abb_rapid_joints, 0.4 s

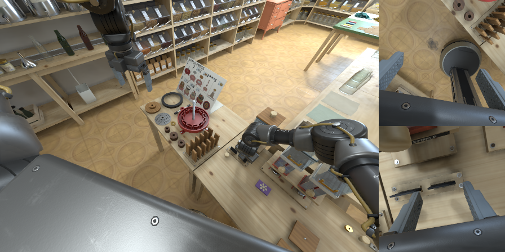R joints 74 8 -125 76 -56 -26 14, 552 -164 90, 29 -18 -94, -53 -85 0, 62. L joints 137 45 -129 112 -75 28 150, 471 361 508, 0 0 -100, 0 -100 0, 110. Torso joints 924. Base. Camera 121 24 832, 57 20 -80, 33 -94 0
T_ROB_R: MoveAbsJ [74.4,8.0,-124.6,76.0,-55.9,-26.3,14.0], vmax, fine, tool0;
T_ROB_R: g_MoveTo 62.1;
T_ROB_L: MoveAbsJ [136.6,44.9,-128.9,112.2,-75.4,27.8,149.9], vmax, fine, tool0;
T_ROB_L: g_MoveTo 110.0;
Set_torso [923.9];
Set_base [0.0,0.0,0.0];

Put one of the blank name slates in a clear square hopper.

T_ROB_R: MoveAbsJ [72.7,7.3,-125.1,73.0,-54.1,-26.1,12.2], vmax, fine, tool0;
